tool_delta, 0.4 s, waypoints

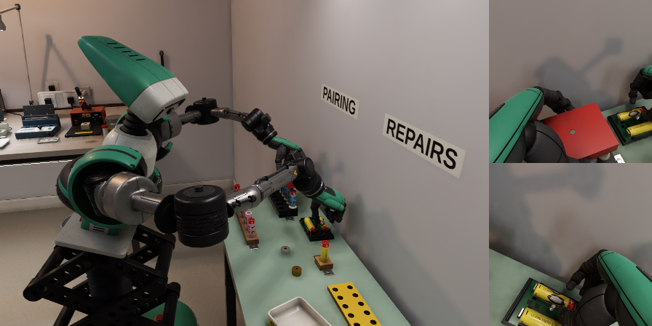R 224 557 906, -3 98 20, 99 0 14, 14, tips 15 26 124, 15 67 125, 7 44 75, -10 40 66, -22 39 59. L 151 493 1068, 11 85 -52, -98 1 -19, 66, tips 15 -7 124, 24 -88 125, 6 -88 125, -10 -43 56, -22 -42 51. Base. Camera 1402, 0 39 92, 100 1 0

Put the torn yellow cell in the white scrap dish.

R497500518t500500500i500500500m500499499r500500500l500500500 L500500500500500500485t501481499i499509500m500509499r500500500l500500500 B500500500
